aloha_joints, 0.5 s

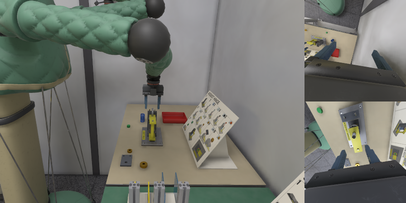R joints 85 24 -109 112 -102 73 0, 619 45 208, -1 0 -100, 100 1 -1, 58. L joints 99 -7 63 137 64 102 46, 302 578 640, 0 0 -100, 0 100 0, 110. Torso joints 864. Base. Camera 587 -991 602, 3 94 -33, 100 -2 3
[1.720, -0.126, 1.105, 2.389, 1.114, 1.784, 0.796, 1.00, 1.487, 0.416, -1.902, 1.947, -1.787, 1.267, 0.000, 0.53, 0.864, 0.000, 0.000, 0.000]

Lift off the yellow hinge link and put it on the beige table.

[1.720, -0.126, 1.106, 2.389, 1.114, 1.785, 0.795, 1.00, 1.409, 0.390, -1.937, 1.875, -1.865, 1.216, -0.011, 0.53, 0.864, 0.000, 0.000, 0.000]
